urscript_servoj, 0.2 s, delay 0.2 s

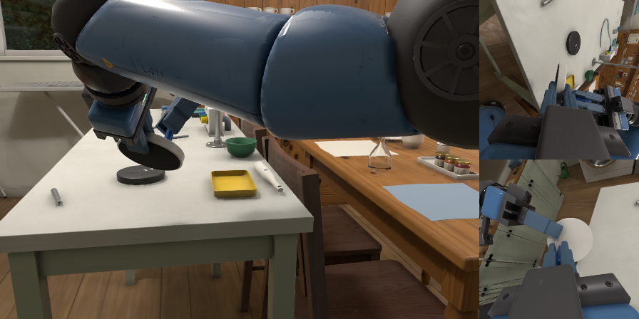R joints 7 31 66 55 -94 -55, 634 -104 155, 9 81 -57, 82 -39 -42, 11. L joints -13 25 76 39 -69 21, 649 -51 143, 34 -68 -65, 6 -67 74, 15. Torso joints 765. Camera 287 417 266, 39 -88 -26, -91 -41 0
servoj([0.1304, 0.5362, 1.1443, 0.9639, -1.6487, -0.9523]) # right
rq_move(225) # right
servoj([-0.2274, 0.4376, 1.3209, 0.6811, -1.2110, 0.3720]) # left
rq_move(215) # left
set_torso([0.765])

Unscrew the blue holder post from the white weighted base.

servoj([0.1260, 0.7107, 0.8207, 0.9707, -1.7745, -1.9209]) # right
rq_move(255) # right
servoj([-0.2233, 0.4312, 1.3335, 0.6932, -1.2092, 0.3725]) # left
rq_move(255) # left
